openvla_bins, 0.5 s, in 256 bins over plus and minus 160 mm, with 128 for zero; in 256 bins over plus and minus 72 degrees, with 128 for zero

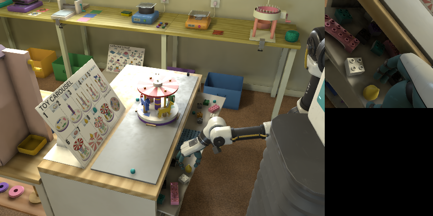R 115 249 1245, -1 82 58, -100 3 -5, 43, tips 15 18 124, 24 75 126, 6 76 125, -10 40 66, -21 40 59. Base. Camera 1652, 0 -81 -58

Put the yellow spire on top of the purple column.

128 137 134 128 128 128 114 128 128 128 128 128 128 128 128 128 128 128 128 128 128 128 128 128 128
